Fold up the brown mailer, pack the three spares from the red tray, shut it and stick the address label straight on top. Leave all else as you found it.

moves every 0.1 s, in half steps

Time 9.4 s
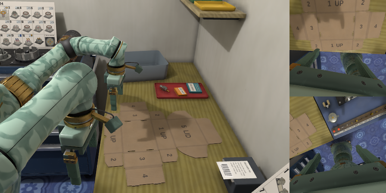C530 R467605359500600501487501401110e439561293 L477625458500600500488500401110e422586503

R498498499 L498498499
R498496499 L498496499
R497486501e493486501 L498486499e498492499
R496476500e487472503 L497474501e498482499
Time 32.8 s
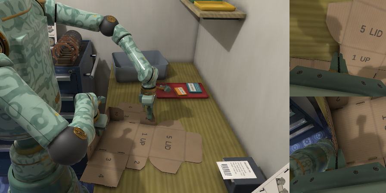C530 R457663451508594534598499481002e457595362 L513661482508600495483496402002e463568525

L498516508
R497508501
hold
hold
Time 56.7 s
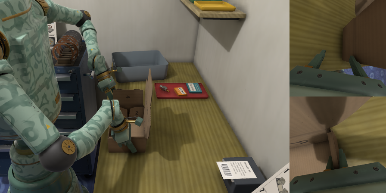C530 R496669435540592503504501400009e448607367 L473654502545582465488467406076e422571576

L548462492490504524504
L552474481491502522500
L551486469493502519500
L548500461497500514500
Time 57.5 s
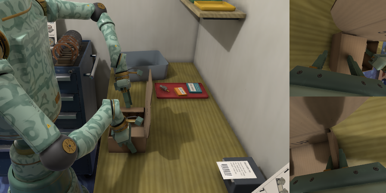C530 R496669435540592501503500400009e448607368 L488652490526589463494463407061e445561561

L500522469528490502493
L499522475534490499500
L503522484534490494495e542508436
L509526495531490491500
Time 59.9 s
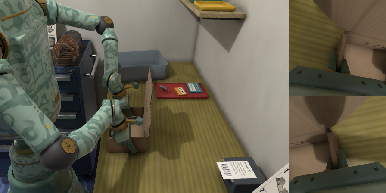C530 R496669435540592501504500400009e448606368 L492666488542591502504500400010e455572543

L502528505500498500508
L500526504
L500520504
L500522504
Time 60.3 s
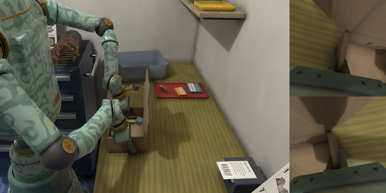C530 R496669435540592501504500400009e448606368 L492669489542591502505500400010e454574542

L500524504
L500524504
L502526505
hold
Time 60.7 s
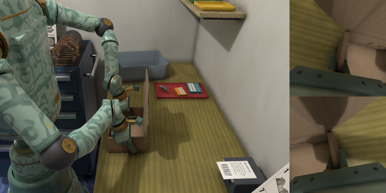C530 R496669435540592501504500400009e448606368 L492669488541591502505500400010e454574542

hold
hold
R498506499501498494526 L502520505500500496526
R496486498e502496487 L497498505
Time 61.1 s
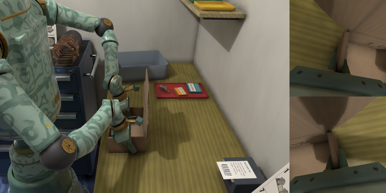C530 R496669435540592501504500400023e448606368 L492669488541591502505500400015e454574542

R490460497 L493470505
R487428500 L486430502
R479410498 L478402500499500497505e500440531
R478406487500500500500 L476398513499500497500e495432538
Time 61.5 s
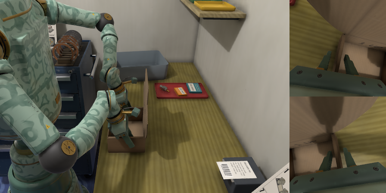C530 R493659435542591502505500400035e449605364 L490660489542591502505500400041e454567547

R480412472499502502505 L482408531502500496500
R486436446500502504500e503468448 L493438564501500494500
R488460420499500506500 L502468592502500492500
R490474406498500508500 L505488607500500491500
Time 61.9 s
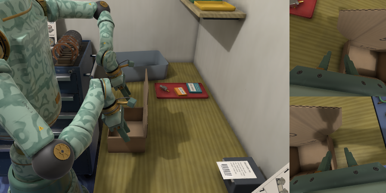C530 R489643424540592502505500400040e449599353 L487644501546589502505500400041e447558560

R493482405497500510500 L510492607500500491504
R497486416498500508500 L514496607500500491500
R497490434499500506500 L525500604501500489500e425500552
R496494462 L550510585501500489500e453516528
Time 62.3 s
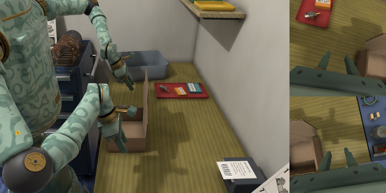C530 R488639409535593502505500400040e443591338 L490643521551586502505499400045e431556574

L576522564502500487492e492520503
L592530548502498487500
L599532540501500489500
L600532533501500489500
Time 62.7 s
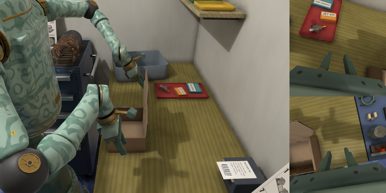C530 R488639406534594501505500400040e443590337 L509648535558581502505500400037e433561572

L598530532501500489493
L584524528501500489500e542520460
L565520521500500491500
L536510509
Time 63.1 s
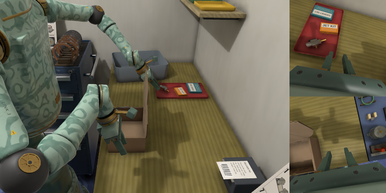C530 R488639406534594501505500400040e443590337 L526654541564577503504500400030e441565564

hold
L501498498
hold
L503504499
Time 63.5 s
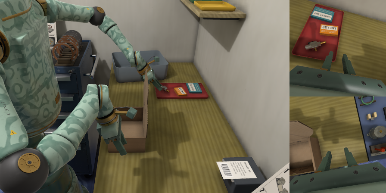C530 R487639406534594501505500400040e443590337 L528654541564577503505500400030e442566563

L515520501
L528538502
L531552504
L524556505
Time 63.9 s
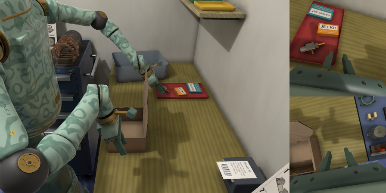C530 R488639406534594501505500400040e443590337 L533661542564577502504499400030e446571557

L513548504
L504534502500500500470
L498518499
hold
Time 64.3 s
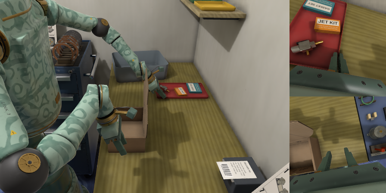C530 R488639406534594501505500400040e443590337 L534669542564577502504499400006e448577552

hold
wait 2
L495500497
L478502489
L457502479
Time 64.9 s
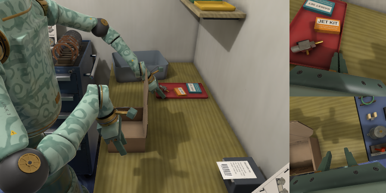C530 R488639406534594501505500400040e443590337 L533669541564577503504500400002e446577553

L433502469e458504544
L419502460
L414500458
L412500457
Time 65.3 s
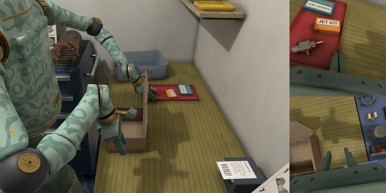C530 R488639406534594501505500400040e443590337 L517669535565576503505500400002e437579563

L412500457e459508529
L412500457e464508523
L412500457e464510518
L414500458e466512515
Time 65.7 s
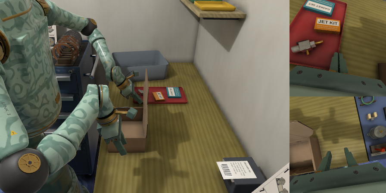C530 R488639406534594501505500400040e443590337 L499669526565576503505500400002e428581568

L414500458e468514511
L414500458e469516509
L412498457e471518506
L416498459e472520502
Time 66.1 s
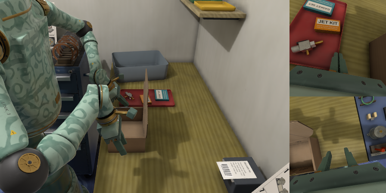C530 R488639406534594501505500400040e443590337 L483669519565576503505500400002e422585570

L426500464e478520500
L443500472499502502528
L468500484
hold
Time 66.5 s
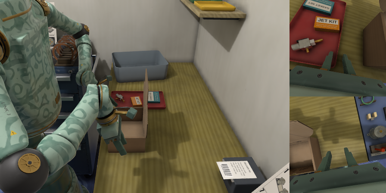C530 R487639406534594501505500400040e443590337 L469669512565576503504500400030e418588570

hold
L500496500
L500474500
L504450502502502501507
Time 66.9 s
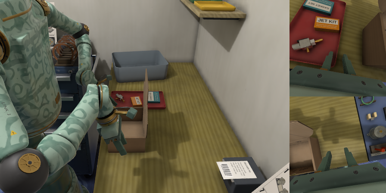C530 R488639406534594501505500400040e443590337 L469667512564577502504500400030e417588570

L521442512507520508500
L542448523513540515516
L558466531519554520500e531416522
L565486536522562524510e545420509
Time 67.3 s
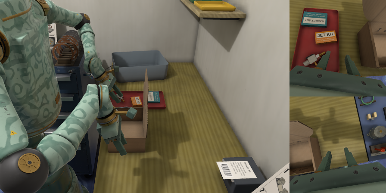C530 R487639406534594501505500400040e443590337 L475657515558581496485506401046e420575576

L567496540522566524500e554426495
L569498541522568524509
L566498542522566524500
L566496543523564525509
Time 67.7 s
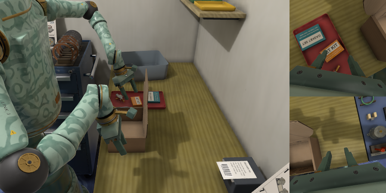C530 R487639406534594501505500400040e443590337 L491657524536592486436514425065e433559572

L567494544523562522500e568466453
L566494542523562522510e544508461
L560498541522564524500e538534459
L561496543521566526505
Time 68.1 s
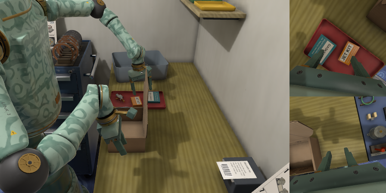C530 R488639406534594501505500400040e443590337 L503656532518598490410512457084e444558563

L559496538518560522500
L549496531516548517500
L530498521513530511500
hold
